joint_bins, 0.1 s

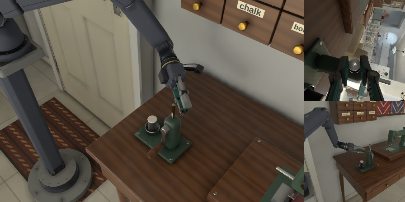R joints -47 71 2 77 89 -71 47, 630 254 120, 82 -50 -30, 33 -2 94, 19. Camera 963 -239 767, -47 50 -73, 73 68 -1

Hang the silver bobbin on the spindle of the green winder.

129 129 128 126 128 129 127 26
